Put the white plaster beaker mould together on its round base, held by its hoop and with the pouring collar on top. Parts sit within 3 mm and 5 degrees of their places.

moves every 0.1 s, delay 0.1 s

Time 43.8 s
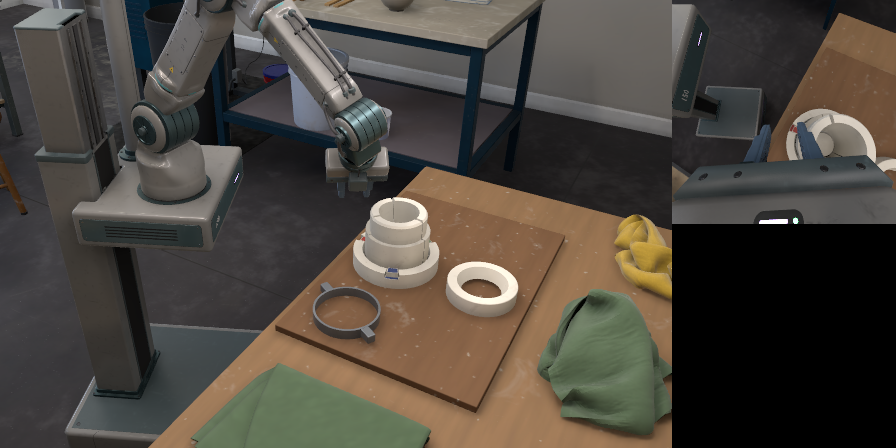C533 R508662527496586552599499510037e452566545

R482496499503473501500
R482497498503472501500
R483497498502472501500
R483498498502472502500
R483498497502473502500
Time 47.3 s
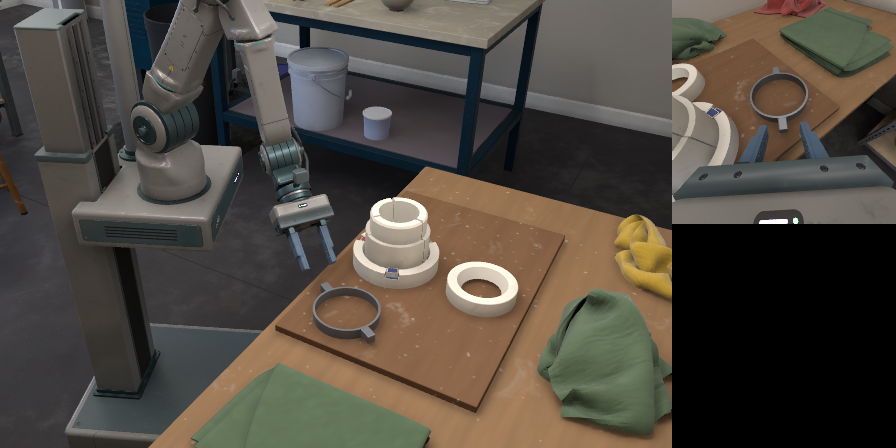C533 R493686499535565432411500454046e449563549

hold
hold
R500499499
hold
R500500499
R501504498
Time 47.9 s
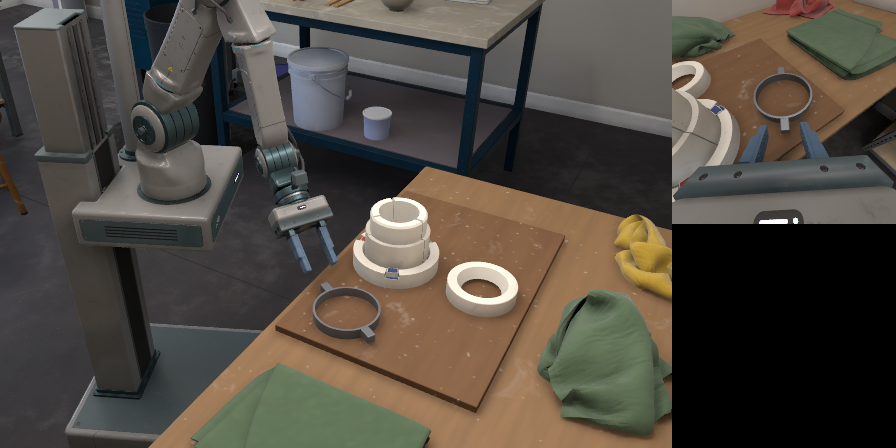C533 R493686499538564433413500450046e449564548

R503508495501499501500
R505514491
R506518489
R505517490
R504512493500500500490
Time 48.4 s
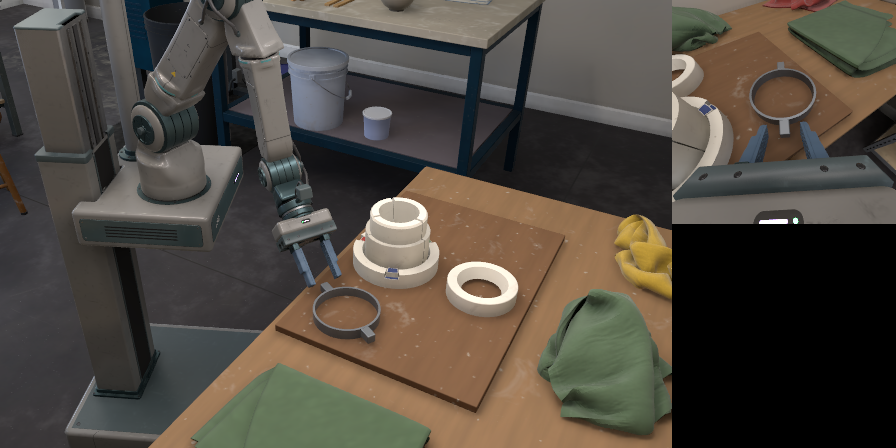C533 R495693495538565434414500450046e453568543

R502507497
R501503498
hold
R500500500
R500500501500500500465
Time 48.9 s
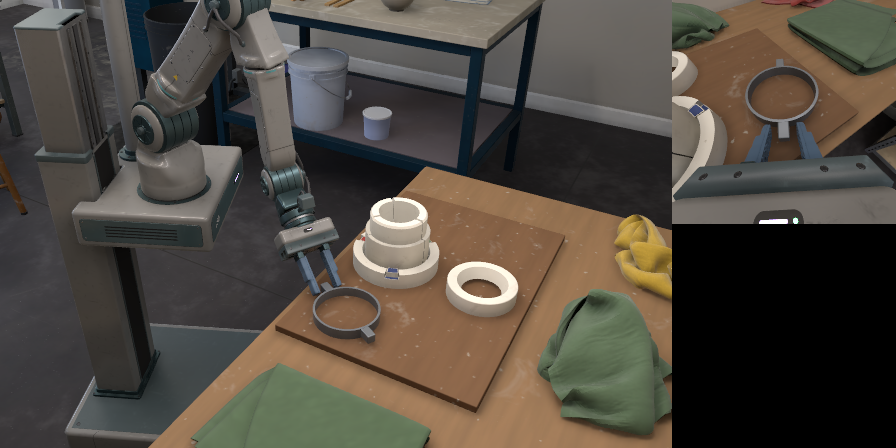C533 R496695493538565434414500450036e456571539

hold
R500500500
hold
R500499500
R500496500
R500492500
R500484500
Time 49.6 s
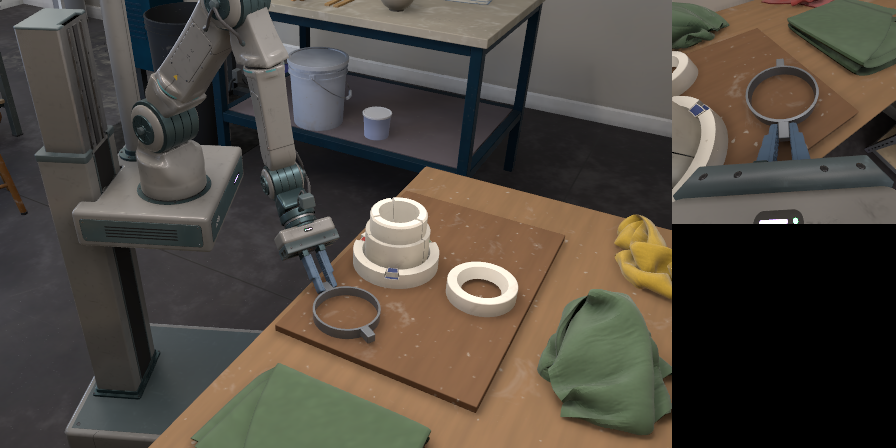C533 R496695493538565434414500450016e455571540

R500477500
R500476500
R500480500
R500488500
hold
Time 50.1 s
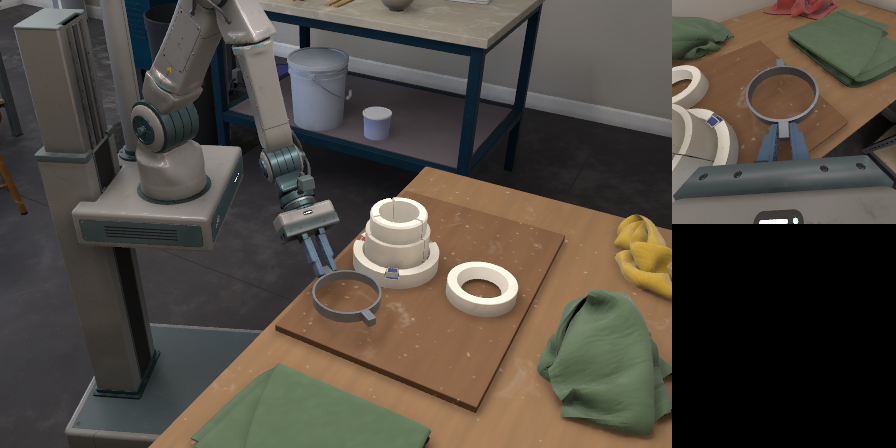C533 R496685493538565434414500450016e448563547

hold
hold
R500495500
R501488500
R502478502499498500500
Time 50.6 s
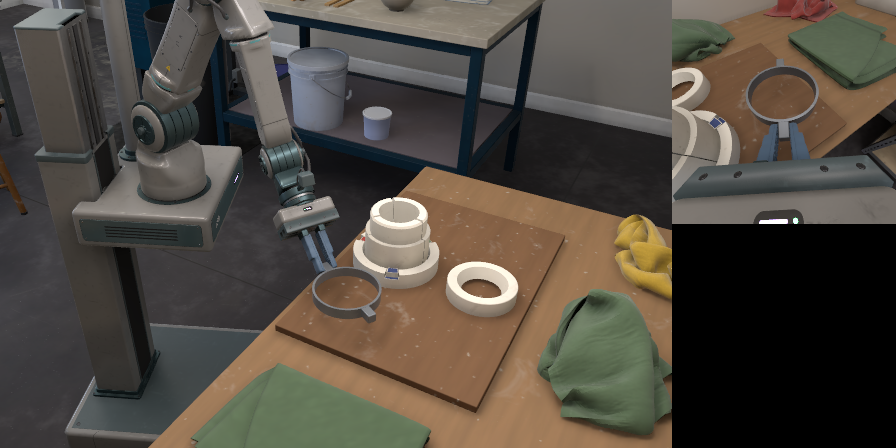C533 R496683493538565434414500450016e446562548

R503470505499497500500
R505467510499495500500
R508469514499494500500
R510472518500493500500
R513475523500493499500
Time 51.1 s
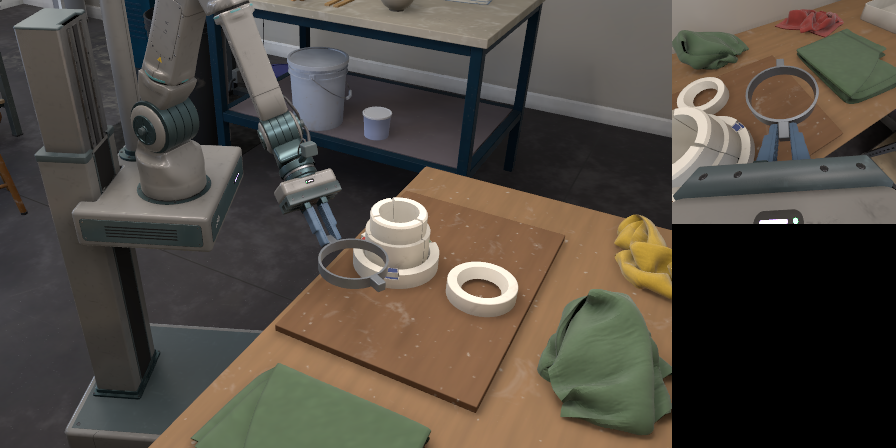C533 R498669497542565437417499444016e435555558

R516480527499493499500
R518485532499492500500
R522489538500491500500
R523492542500490500500
R523497541499491500500
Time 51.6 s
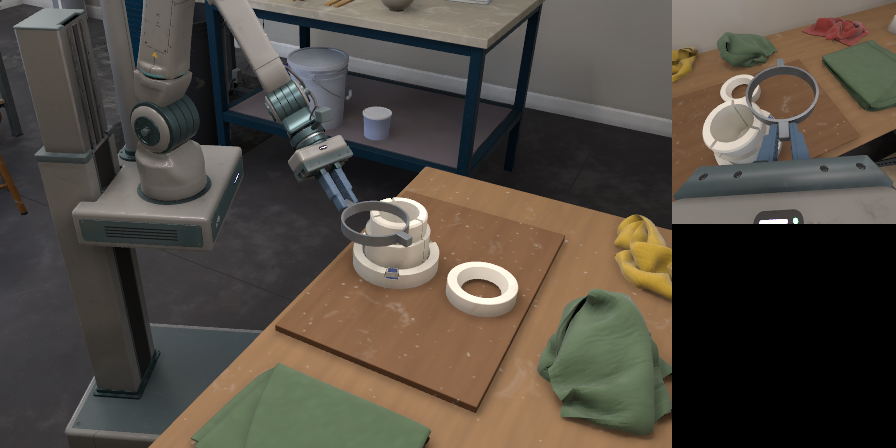C533 R507659513551564443426499432016e426552567

R521500537499492499500
R516505528500493499500
R509508517
R504508508500498500500
R502507503
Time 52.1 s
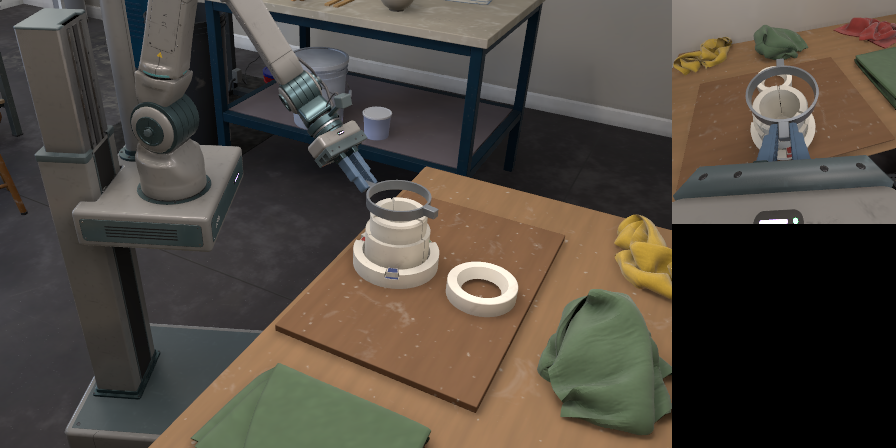C533 R517660530559564450436499423016e429552569

R500504500
hold
hold
hold
hold
R500500500501500499500
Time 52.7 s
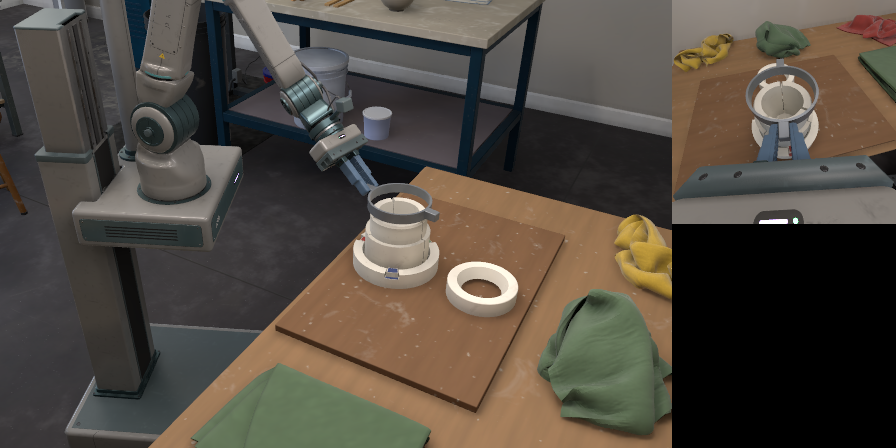C533 R517662531559564451436499423016e431553568

R500501501
R499503501501500500500
R500504501
R500505501
R500505500
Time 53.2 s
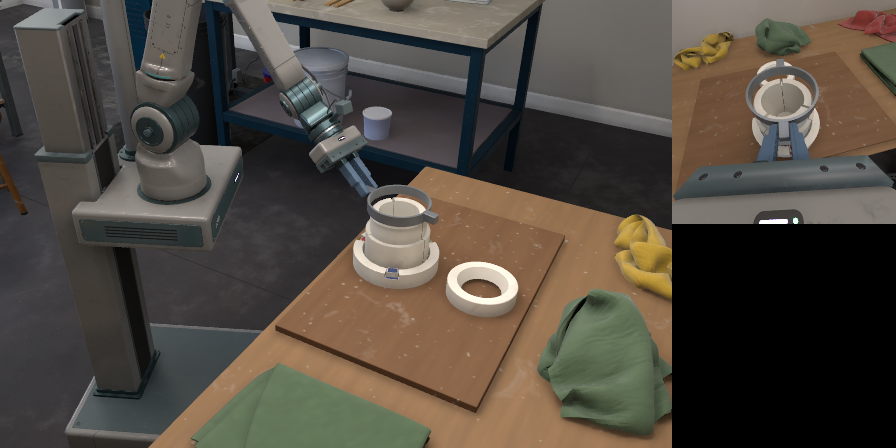C533 R517664531559565452436501423016e432553568

R500505500
R500504500
R500505501
R500505501
R500505500
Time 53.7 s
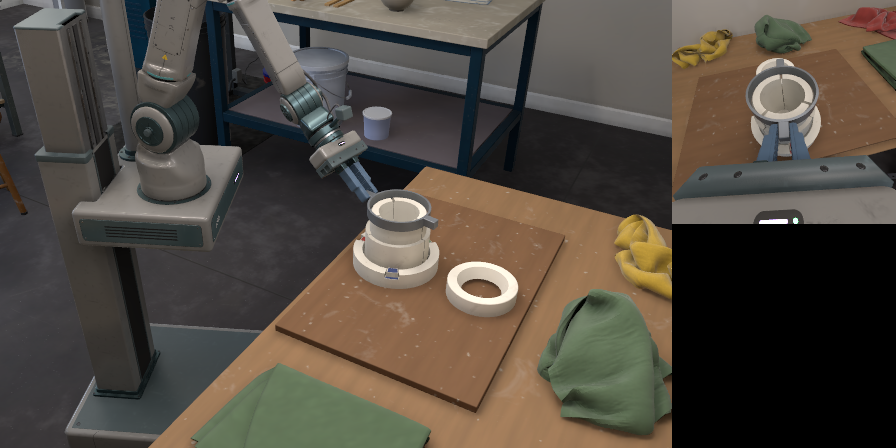C533 R517667531559565452436501423016e435554567

R500504500
R500504500
R500505500
R500505500
R500505500
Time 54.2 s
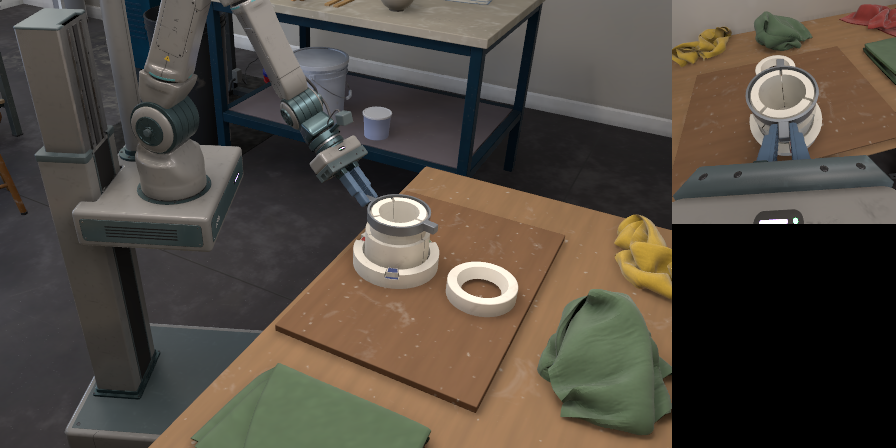C533 R517669531559565452436501423016e438555566

R499505500
R499505500
R500504500
R500504500
R500505500
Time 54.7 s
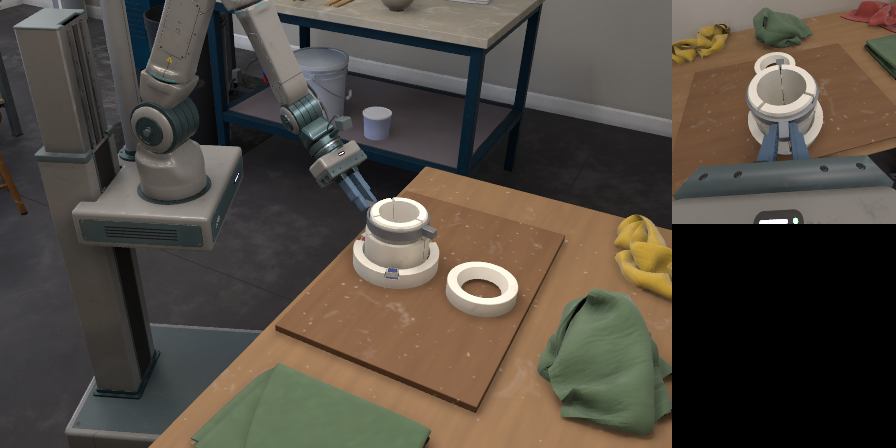C533 R517672531559565452436500423016e440556565

R500505500
R500505500
R500505500
hold
R500501500
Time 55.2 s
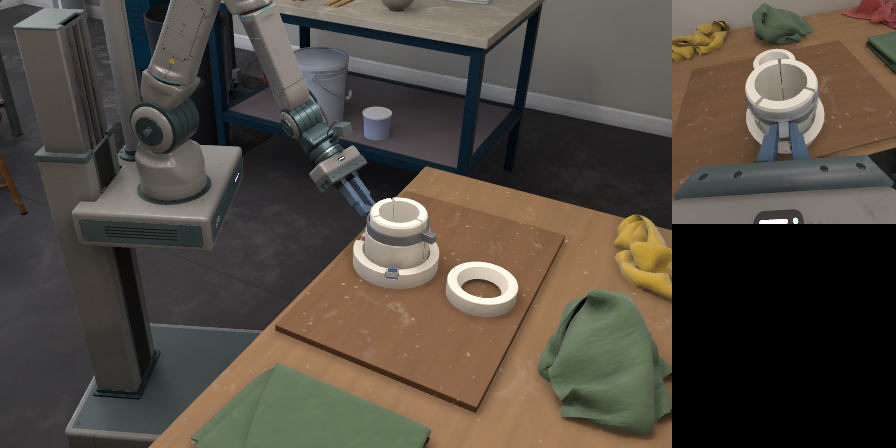C533 R517675531559565451436500423016e443557563

hold
hold
R500501500501499500517
hold
hold
hold
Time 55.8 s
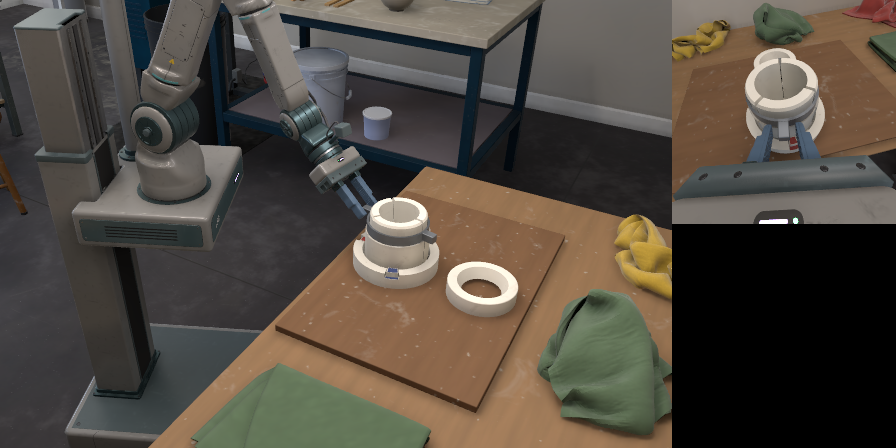C533 R517675531559565452437501422033e443558563

hold
hold
R497494502
R494488505
R491480508499501500500
R492475508499502501500
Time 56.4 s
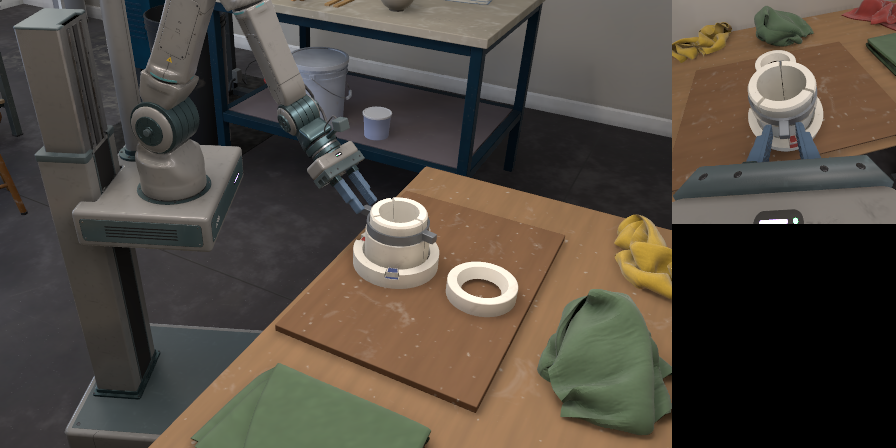C533 R515672533559565452437501423033e440556564

R501474505499503501500
R513476500498505501503
R528481494497506502500
R539486489497507502500
R546492484497508502503
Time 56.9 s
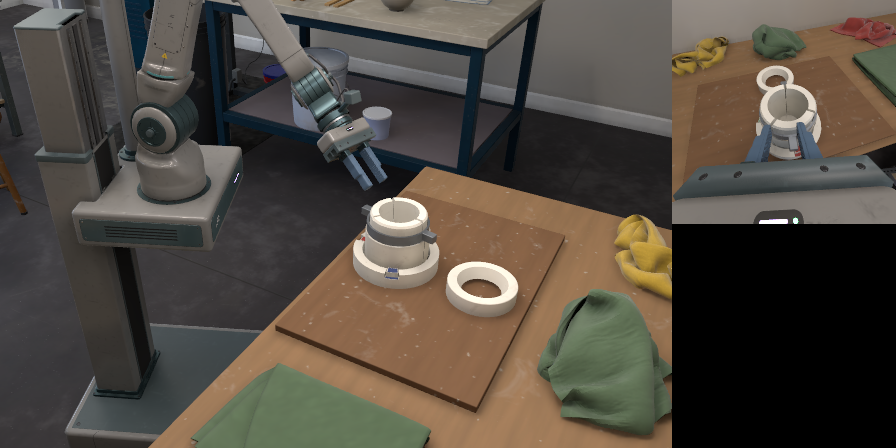C533 R522659533554564445431497428036e433553570

R549496481496508502505
R550499481496508502500
R550501481496508502503
R550504480496508502500
R549507479496508503503e545532487
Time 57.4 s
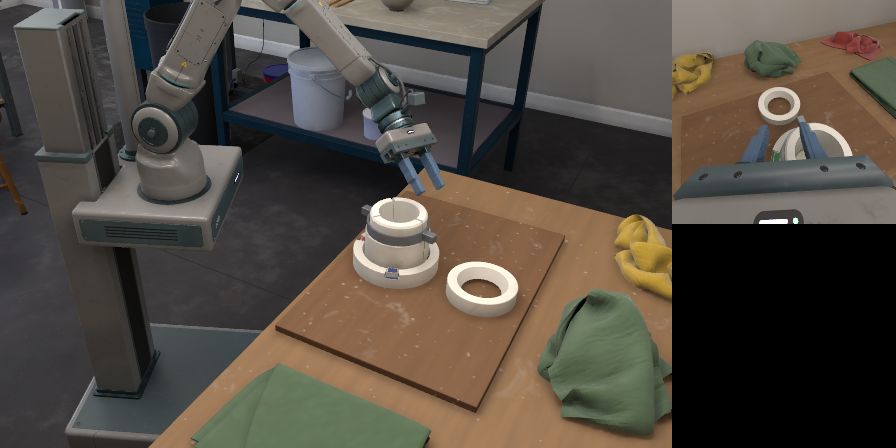C533 R549658523542562434421489440044e455562566

R548512478496507503500
R545517477497507502505
R541523477497507502500
R536528477496508502500
R528532478496507502500
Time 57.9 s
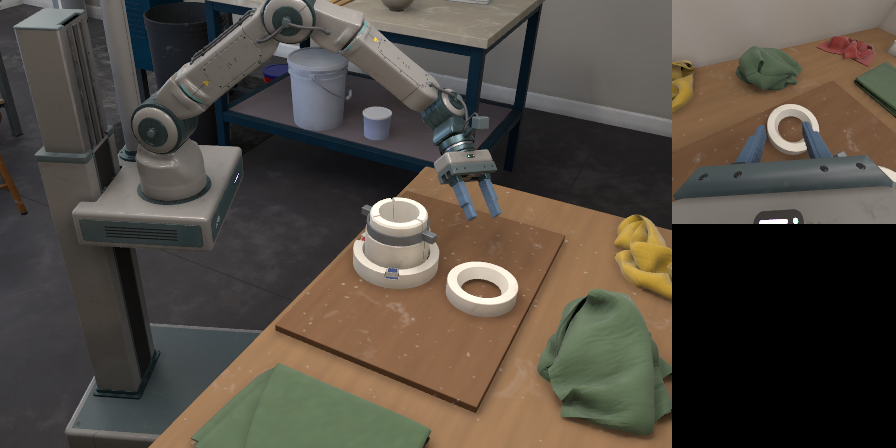C533 R573667511529560425414481452052e478583560

R520533481497506502500
R512528486498504501500
R506521491498503501500
R502511495
R501504498
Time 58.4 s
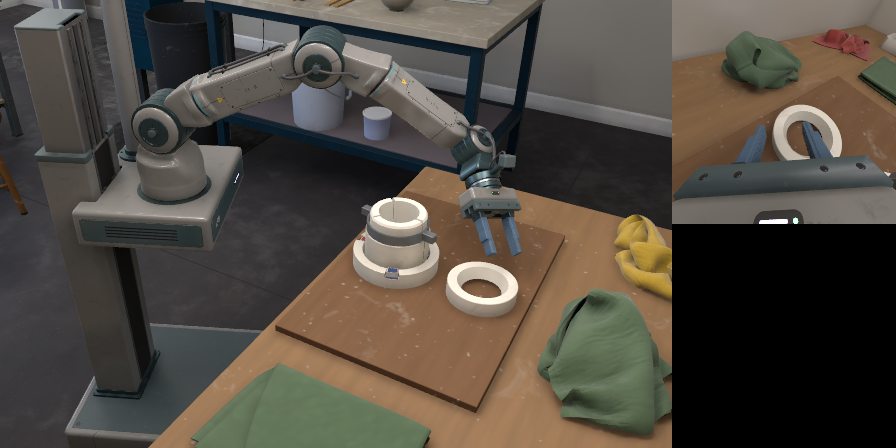C533 R580682503519557420411476461052e492604558

R500501499500500500500
hold
hold
hold
R501503499
R502509497
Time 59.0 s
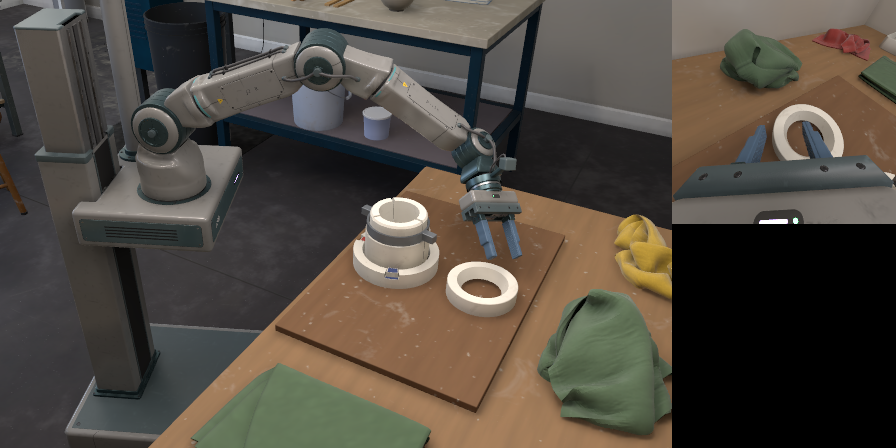C533 R581682503519557420411476461052e493605558

R503518493
R504523491500501500500
R504521493
R503515495500500500496
R501508497
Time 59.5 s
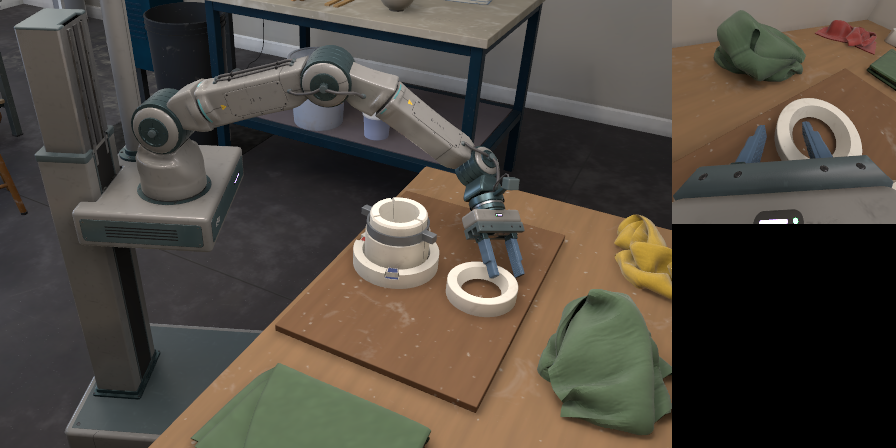C533 R582692500518557420411476462052e496613557

R500504498
hold
R500500500
R500500500500500500460
R500500500500500500460
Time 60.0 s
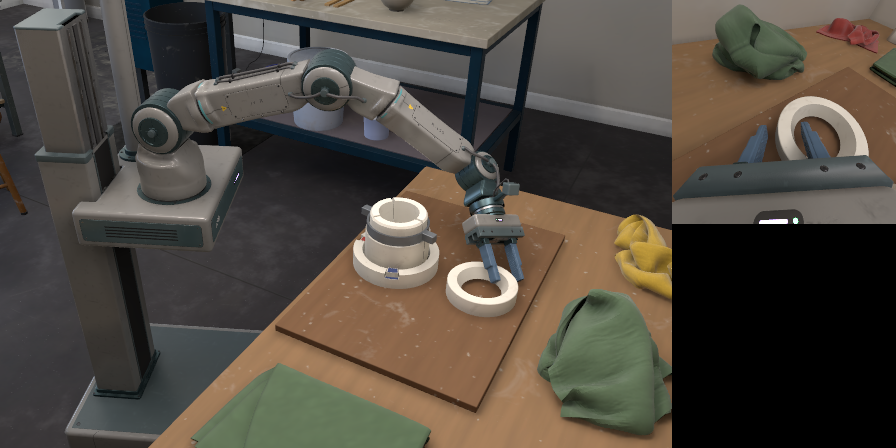C533 R583693499519557420411476462034e496615556

R500501500500500500474
R500501500
hold
R500498500
R500493500
R500483500
R499475500
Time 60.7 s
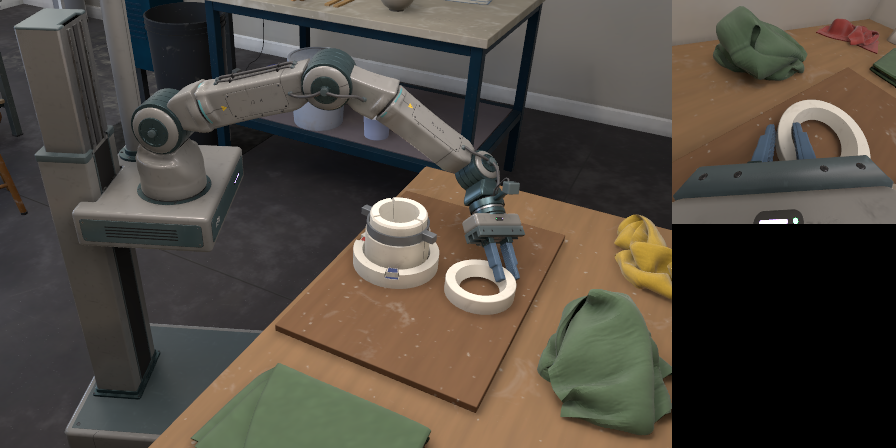C533 R583692499519557420411476462025e496614556

R499474500
R500480500
R500489500
R500496500e499499497
hold
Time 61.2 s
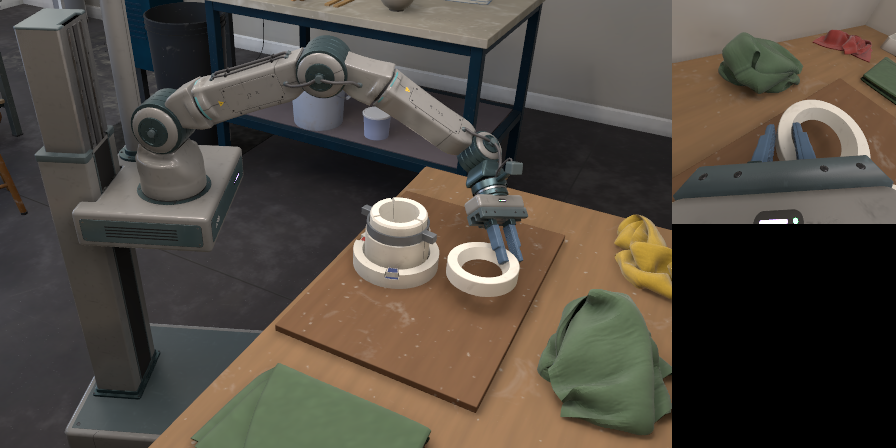C533 R583682499519557420411476462025e494608556

hold
R500493501
R499485501
R497475503499498500500
R493469505500496501500
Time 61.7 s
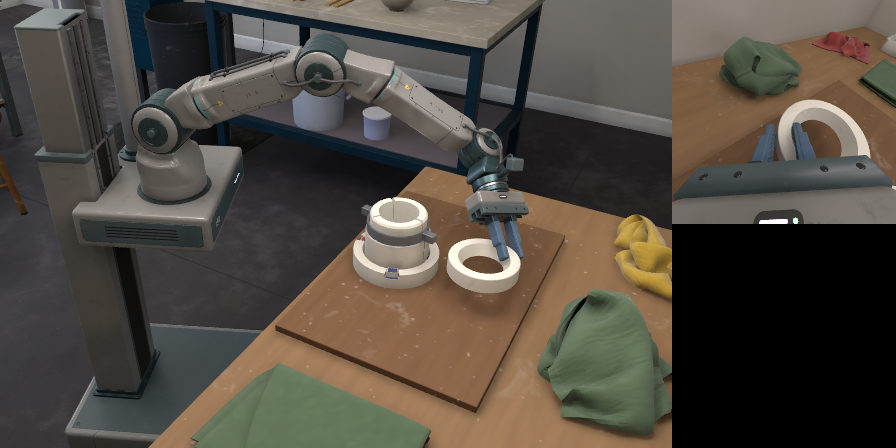C533 R583679499519557420411476462025e493606556

R488465509500493501500
R484466512500491500500
R479470516499489500500
R473475519499489501500
R466481523500489501500
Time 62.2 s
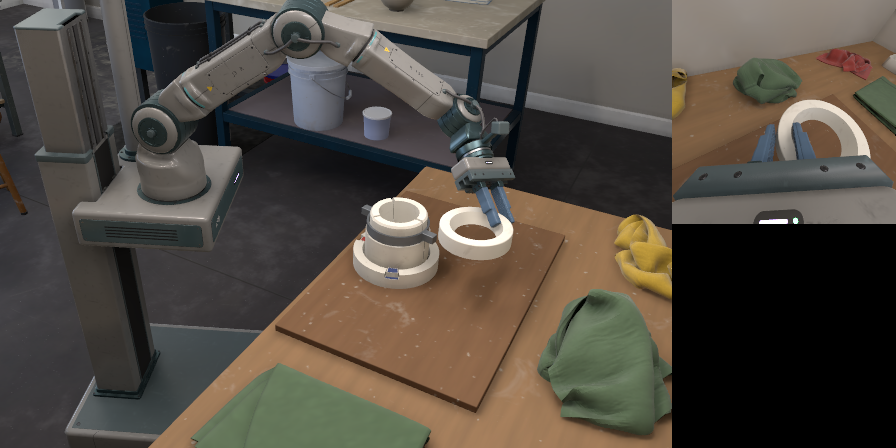C533 R576663504530557423417476450025e481586558

R462486527500488501500e460460508
R458490530500486501500
R457493530500486500500
R458496530500487500500
R462500528499488501500
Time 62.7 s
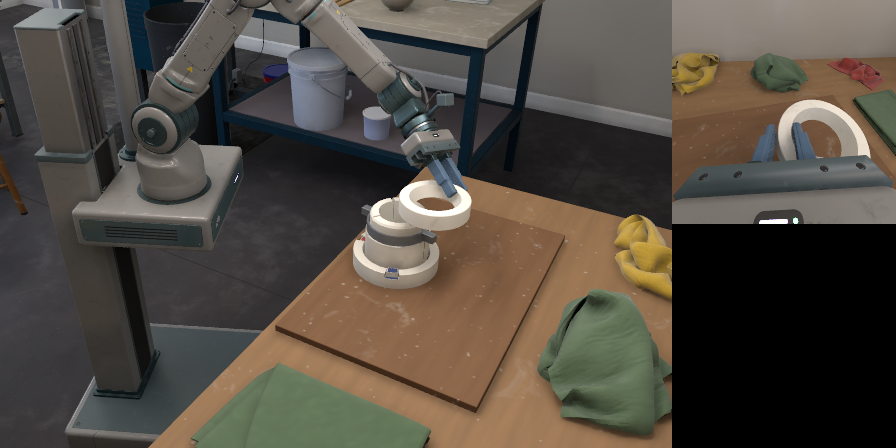C533 R555656519548557433432476431025e459566564

R470505522499490501500
R479508515500493501500
R489509508
R496507503500499500500
R499505501
